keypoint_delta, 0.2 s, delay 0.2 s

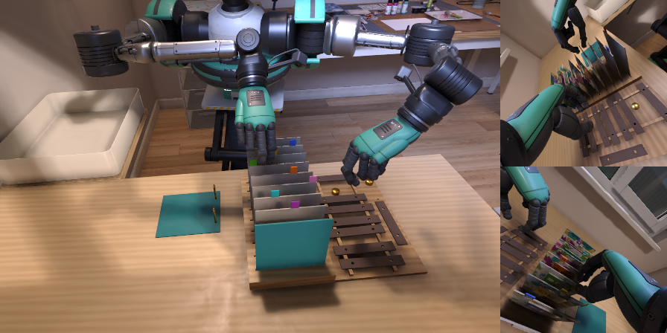R 18 385 504, 1 99 -12, 8 -12 -99, 11, tips 15 34 124, 24 60 125, 6 60 125, -10 40 66, -22 39 60. L 219 411 458, 4 100 0, 99 -4 16, 27, tips 15 -26 125, 24 -68 125, 6 -68 126, -10 -40 66, -21 -39 59. Base. Camera 570, -2 64 77, 100 3 0

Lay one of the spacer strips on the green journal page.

R500500499501498497500500506t500500500i501500500l500500500 L499510529495500485504499513t500500500i500500500m500500500r500500500l500500500 B500500500
